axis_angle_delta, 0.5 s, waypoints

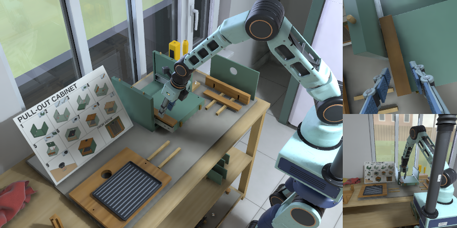R 597 146 141, 34 0 -94, 1 -100 0, 45. Base. Camera -112 958 1119, 47 -56 -68, -77 -64 0

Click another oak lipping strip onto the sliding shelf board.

position: -4.9 -9.8 1.4; rotation: 0.55 0.41 -0.73 0.3
base: 0.0 0.0 0.0
